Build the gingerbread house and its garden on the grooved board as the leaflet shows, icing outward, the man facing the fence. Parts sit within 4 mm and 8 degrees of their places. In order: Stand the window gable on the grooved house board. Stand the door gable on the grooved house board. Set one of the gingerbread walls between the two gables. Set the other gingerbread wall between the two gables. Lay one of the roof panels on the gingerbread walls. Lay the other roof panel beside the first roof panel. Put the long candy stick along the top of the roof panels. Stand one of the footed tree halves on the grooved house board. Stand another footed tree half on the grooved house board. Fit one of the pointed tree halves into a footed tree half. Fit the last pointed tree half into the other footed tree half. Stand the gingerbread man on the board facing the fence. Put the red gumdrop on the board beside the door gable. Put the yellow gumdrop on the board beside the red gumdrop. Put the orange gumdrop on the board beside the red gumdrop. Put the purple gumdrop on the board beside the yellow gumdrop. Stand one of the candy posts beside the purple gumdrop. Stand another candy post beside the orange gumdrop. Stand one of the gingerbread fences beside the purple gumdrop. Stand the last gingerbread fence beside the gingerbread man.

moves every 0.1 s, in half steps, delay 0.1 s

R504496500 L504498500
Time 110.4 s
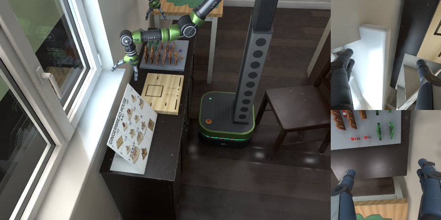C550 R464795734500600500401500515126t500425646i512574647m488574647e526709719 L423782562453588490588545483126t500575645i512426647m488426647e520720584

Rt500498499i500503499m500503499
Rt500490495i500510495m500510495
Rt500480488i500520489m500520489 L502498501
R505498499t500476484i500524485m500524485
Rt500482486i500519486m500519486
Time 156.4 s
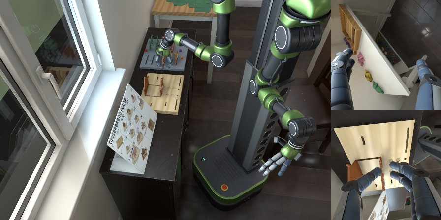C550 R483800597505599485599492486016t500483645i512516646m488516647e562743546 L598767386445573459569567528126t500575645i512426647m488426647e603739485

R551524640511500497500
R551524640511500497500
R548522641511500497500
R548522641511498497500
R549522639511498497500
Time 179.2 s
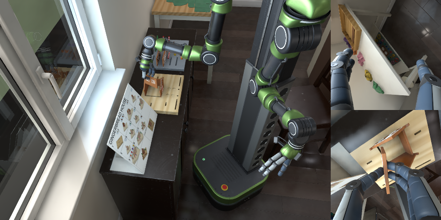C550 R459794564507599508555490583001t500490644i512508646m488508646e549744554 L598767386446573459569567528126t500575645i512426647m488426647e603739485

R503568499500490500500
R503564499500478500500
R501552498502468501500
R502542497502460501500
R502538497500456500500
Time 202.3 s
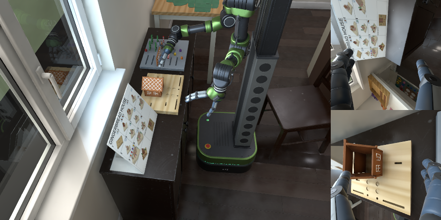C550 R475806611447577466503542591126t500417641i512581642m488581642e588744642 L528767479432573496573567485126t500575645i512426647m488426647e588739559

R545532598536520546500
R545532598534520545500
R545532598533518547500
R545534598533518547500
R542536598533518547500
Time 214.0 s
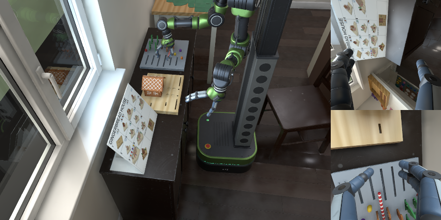C550 R480812640467593484406470517044t500469646i512531647m488530647e567742644 L528767479432573496573567485126t500575645i512426647m488426647e588739559

R536536618527494486500t500502500i500499500m500499500
R533534614524496479500t500505498i500496499m500496499
R531534606519496472500t500503500i500496500m500497500
R523532585513498466500t500504500m500496500
R515528562508500463500i500496500m500496500
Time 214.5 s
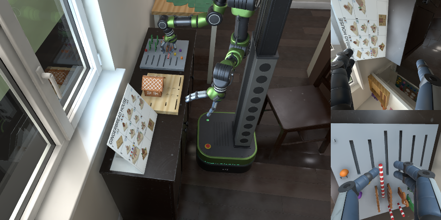C550 R487820664480598499402480509026t500479645i512522646m488521646e560740648 L528767479432573496573567485126t500575645i512426647m488426647e588739559

R508524535501502466500t500503499
R504516516499502474500t500507498i500495499m500495499
R502510504498502483500t500501500i500499500m500499500
Rt500498501
R503500499
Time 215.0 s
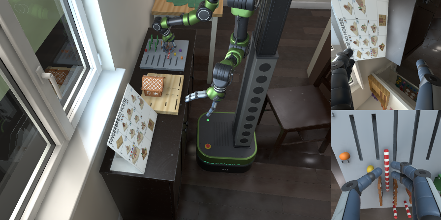C550 R488825670500600500400500510017t500483645i512518646m488517646e548735652 L528767479432573496573567485126t500575645i512426647m488426647e588739559

R503498499m500501501
hold
hold
hold
hold
hold
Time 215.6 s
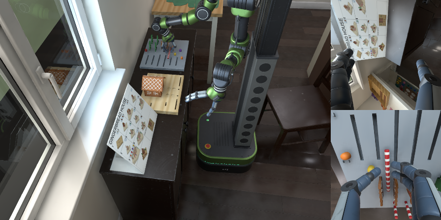C550 R488825670500600500400500510020t500481645i512518646m488518647e547735652 L528767479432573496573567485126t500575645i512426647m488426647e588739559

R501498498
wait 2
R501496510502502508500
R502492520504504514500
R504492530503506511500
R504496533501508503500
R502502524499506495500
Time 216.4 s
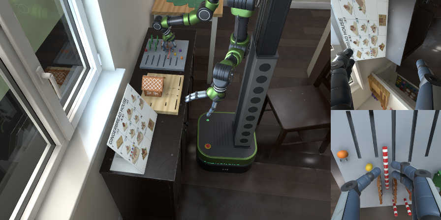C550 R488824673495600501401495512020t500481645i512518646m488518647e551736652 L528767479432573496573567485126t500575645i512426647m488426647e588739559

R499508513496504491500
R499506506498502492500
hold
R503500499
hold
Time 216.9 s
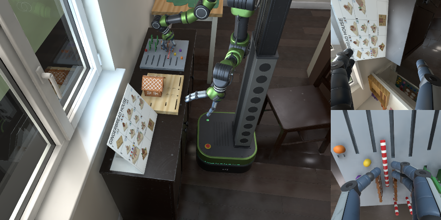C550 R488825675500600500401500515020t500481645i512518646m488518647e546734654 L528767479432573496573567485126t500575645i512426647m488426647e588739559

hold
hold
R503512499
R503526499
R503538499
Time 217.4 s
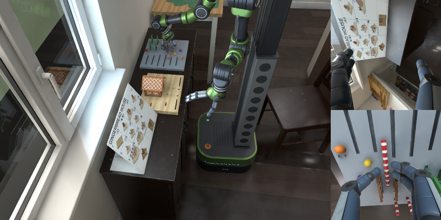C550 R488825675500600500401500515020t500481645i512518646m488518647e546734654 L528767479432573496573567485126t500575645i512426647m488426647e588739559

R503540499
R503534499
R503524499
hold
hold
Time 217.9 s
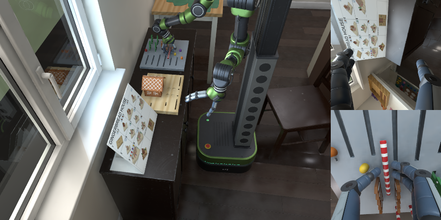C550 R488833675500600500401500515020t500481645i512518646m488518647e540731656 L528767479432573496573567485126t500575645i512426647m488426647e588739559

hold
Rt500504500i500496500m500495500
Rt500505500
Ri500495500m500498500
R503504499498500499500t500499500i500495500m500500499
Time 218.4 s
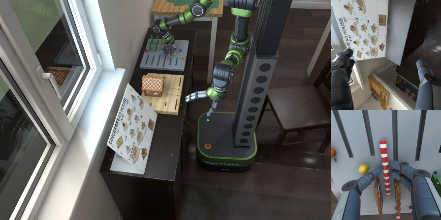C550 R488833675500600500401500514016t500483645i512516646m488517647e540731656 L528767479432573496573567485126t500575645i512426647m488426647e588739559

Ri500496500
Ri500495500
Ri500496500
Ri500496500
Rt500501500i500499500
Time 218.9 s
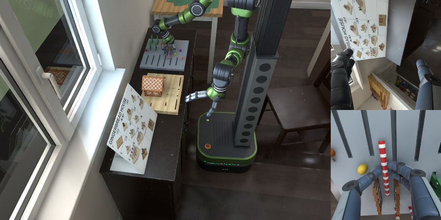C550 R487833675500600500401500515012t500484645i512510646m488517646e539730656 L528767479432573496573567485126t500575645i512426647m488426647e588739559

Rt500504499i500498499m500498500
Rt500507498i500496498m500495499
Rt500507497i500495497m500494498
Rt500506498i500494498
Ri500493498m500497499
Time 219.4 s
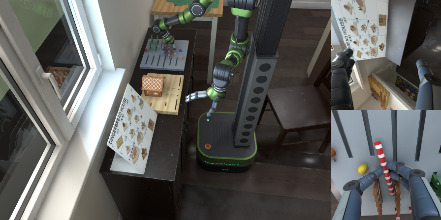C550 R488833675500600499401500515007t500487644i512509645m488514645e539730656 L528767479432573496573567485126t500575645i512426647m488426647e588739559

hold
Rt500503499i500495499m500499500
Rt500502499i500496499
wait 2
R504482498501500503500
R503464490503500506500
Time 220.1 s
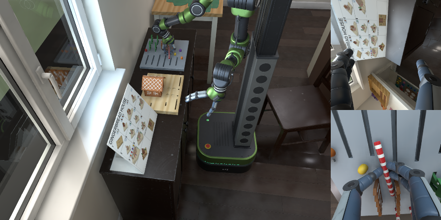C550 R488833675500600499401500515008t500486644i512509646m488514645e540731656 L528767479432573496573567485126t500575645i512426647m488426647e588739559

R499450465505502519500m500499500
R494446434507508532500
R487444402505524535500
R479444381499540530500
R470446372492556518500
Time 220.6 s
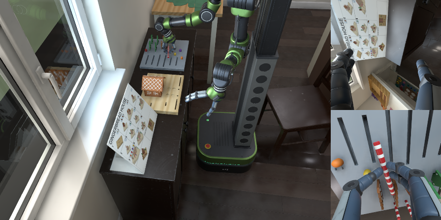C550 R486824665484599504404484521008t500486644i512509646m488514646e559740647 L528767479432573496573567485126t500575645i512426647m488426647e588739559

R465448369486566508500
R461450369483570497500
R461450369480570486500
R461450369482564476500
R461448369485558470500
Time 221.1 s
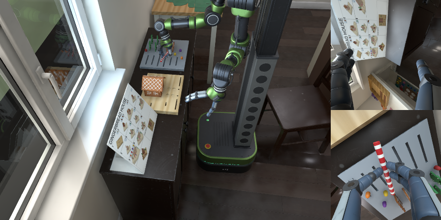C550 R479815641483598504421484559008t500486644i512509646m488514646e560740644 L528767479432573496573567485126t500575645i512426647m488426647e588739559

R461448369488556472500
R459448368492558482500
R461450369494560490500
R463450368496564495500
R463448368497566498500
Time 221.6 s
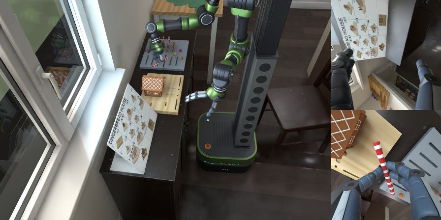C550 R471804612500600501454499589008t500486644i512509646m488514646e548736637 L528767479432573496573567485126t500575645i512426647m488426647e588739559

R463450368497566501500
R462450370497566501500
R464454375497564501500
R468468391497554501500
R476486414499544502500
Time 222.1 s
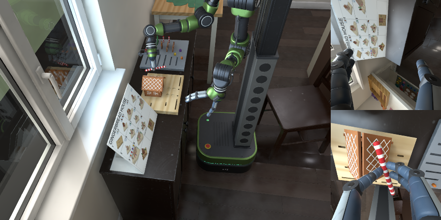C550 R463794585501600500499500600008t500486644i512509646m488514646e544733628 L528767479432573496573567485126t500575645i512426647m488426647e588739559

R485504445499528502500
R494516474
R500514493
hold
hold
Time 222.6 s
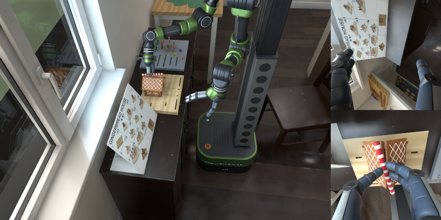C550 R461795576501600500515500599008t500486644i512509646m488514646e543732625 L528767479432573496573567485126t500575645i512426647m488426647e588739559

hold
hold
R502498501500508500500
R502498501500516500500
R502498504498522499500
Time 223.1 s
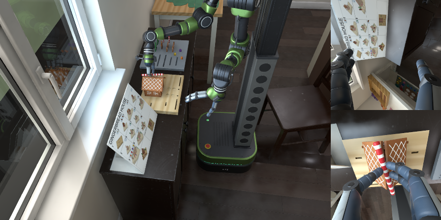C550 R461796576501600500517500599008t500486644i512509646m488514646e543732625 L528767479432573496573567485126t500575645i512426647m488426647e588739559

R502498504499522497500
R502498504499520497500
R503498502501516498500
R503498502500510500500
hold
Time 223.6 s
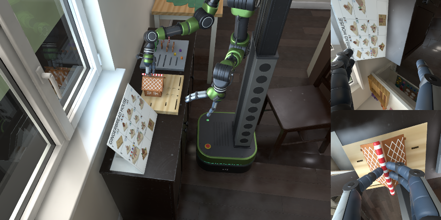C550 R461796576502600500531500595008t500486644i512509646m488514646e545733626 L528767479432573496573567485126t500575645i512426647m488426647e588739559

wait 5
R503498502
hold
hold
hold
R502506501
R502514501501500498500
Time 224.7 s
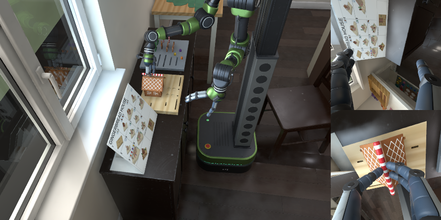C550 R461796577502600499531500595008t500486644i512509646m488514646e546733626 L528767479432573496573567485126t500575645i512426647m488426647e588739559

R502516501
R502514501
R503510502
R502506501t500501500i500497499
Ri500499500
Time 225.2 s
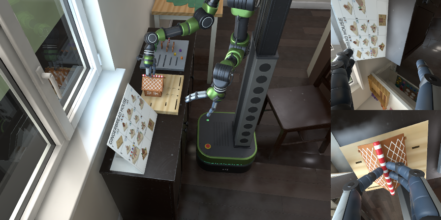C550 R461799577503600500531499595008t500486644i512509646m488514646e545733626 L528767479432573496573567485126t500575645i512426647m488426647e588739559

Rt500499500i500501500m500501500
Rt500498500i500502500m500503500
Rt500497500i500503500m500504500
Rt500497500i500503500m500502500
Ri500507500m500502500
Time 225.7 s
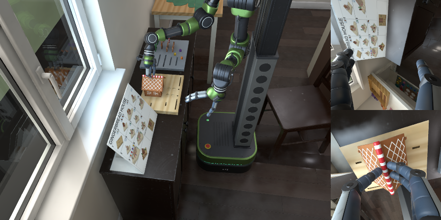C550 R461799577503600500531499595013t500483645i512511646m488516646e545733626 L528767479432573496573567485126t500575645i512426647m488426647e588739559

Rm500501501
Rt500499501i500505500m500502501
Rt500499501
Rt500499501
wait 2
R503478502t500502500i500499500m500498500
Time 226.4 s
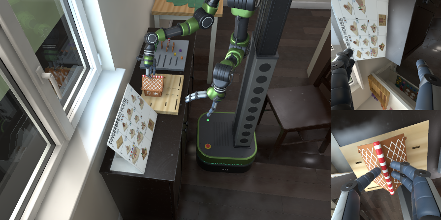C550 R461799577503600500531499595020t500481646i512518646m488518647e545733626 L528767479432573496573567485126t500575645i512426647m488426647e588739559

R503460506500502500500t500506498i500496499m500496499
R499452530500510500500t500502500i500499500m500499500
R498462559500520500500t500499500i500499500
R495482596501532498500t500498501
R494500626503542499500
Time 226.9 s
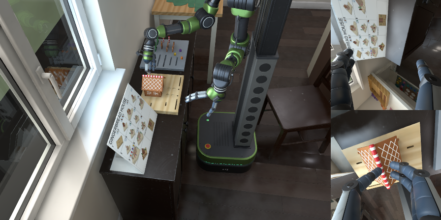C550 R460792584503600500540499592016t500483645i512516646m488516647e548735629 L528767479432573496573567485126t500575645i512426647m488426647e588739559

R494514642503548499500
R493520648504552500500
R492522650505552499500
R492522650505552499500
R492522650504550498500
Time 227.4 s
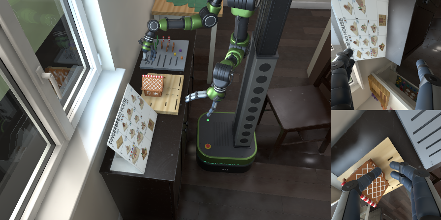C550 R458796614504600501569497572017t500482646i512516646m488517647e553738638 L528767479432573496573567485126t500575645i512426647m488426647e588739559

R491522652504552498500
R491522652504552498500
R491522652505552499500
R492522650504550498500
R492522650504550498500
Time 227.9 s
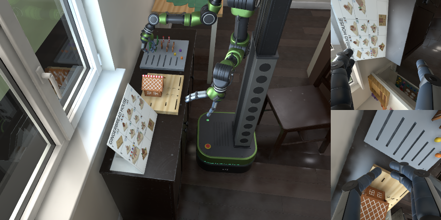C550 R455800642506600501589494545017t500482646i512516646m488517647e554738643 L528767479432573496573567485126t500575645i512426647m488426647e588739559

R492522650504550498500
R492522650504552498500
R492520650504552498500
R493520648504552498500
R493520639504548498500
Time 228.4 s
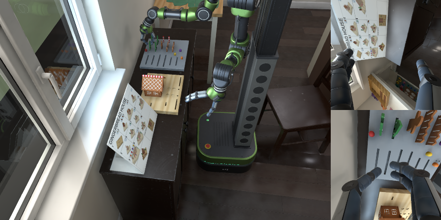C550 R452806676509600499599491507017t500482646i512516646m488517647e547735653 L528767479432573496573567485126t500575645i512426647m488426647e588739559

R493520623503542499500
R496524590503530499500
R498526555503518499500
R501520526
R501510510502504501500
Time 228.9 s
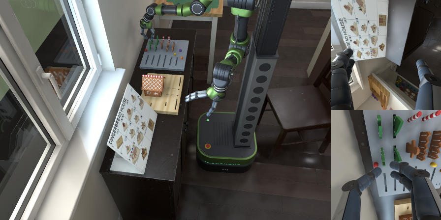C550 R451811694510600498599490486017t500482646i512516646m488517647e540730660 L528767479432573496573567485126t500575645i512426647m488426647e588739559

hold
hold
R503498499500500500500
R501498498
hold
hold
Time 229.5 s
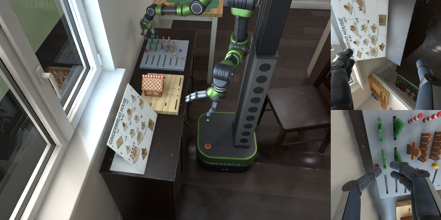C550 R451811694509600498598490485017t500482646i512516646m488517647e540730661 L528767479432573496573567485126t500575645i512426647m488426647e588739559

R502512497
R501528494502498501500
R501542494
R500546496
R501538498
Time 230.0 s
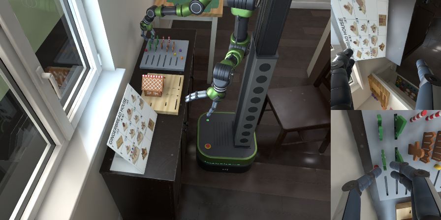C550 R451816693509600499599490486017t500482646i512516646m488517647e538729661 L528767479432573496573567485126t500575645i512426647m488426647e588739559

R503528499
R503514499
R503506499
hold
Rt500505500i500497500m500496500
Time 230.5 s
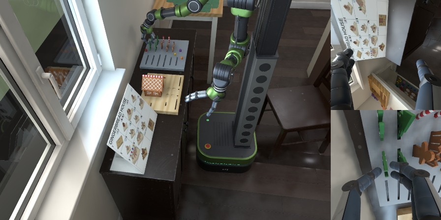C550 R451821693509600499599491486017t500482646i512516646m488517647e536727662 L528767479432573496573567485126t500575645i512426647m488426647e587739559

Ri500496500m500495500
Rt500506500i500496500m500495500
Rt500506500i500496500m500495500
Rt500506500i500496500m500495500
Rt500506500i500496501m500495500
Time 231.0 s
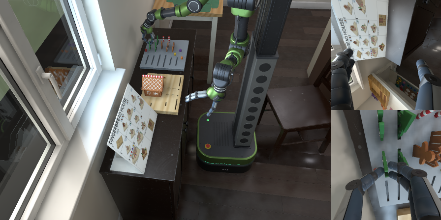C550 R451821693509600499599491486005t500490646i512512646m488511647e536727662 L528767479432573496573567485126t500575645i512426647m488426647e588739559

Rt500503499i500499500m500498499
Rt500508496i500495498m500494497
Rt500512493i500491495m500490495
Rt500513493i500490495m500489495
Rt500513494i500490496m500488495
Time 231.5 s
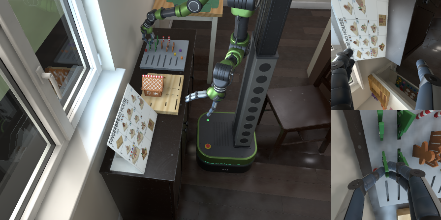C550 R451821693509600499599491486001t500492646i512510647m488510647e536727662 L528767479432573496573567485126t500575645i512426647m488426647e588739559

hold
hold
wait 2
R502498497
hold
hold
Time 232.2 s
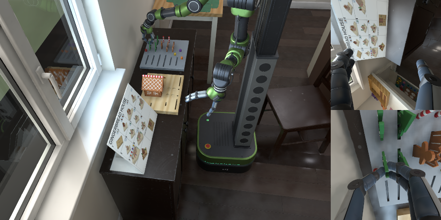C550 R451821693509600499599491486001t500492645i512510646m488510647e536727662 L528767479432573496573567485126t500575645i512426647m488426647e588739559

hold
R501476498
R503456495500496500500
R506450478502478501500
R511458458503456499500
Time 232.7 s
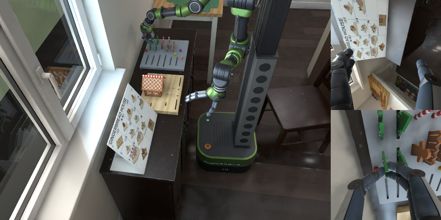C550 R451816692509600500599491489001t500492645i512510646m488510647e539729660 L528767479432573496573567485126t500575645i512426647m488426647e588739559

R515472435504434500500
R517482422504420500500
R519490416504412500500
R517492415505408503500
R518494413505408503500
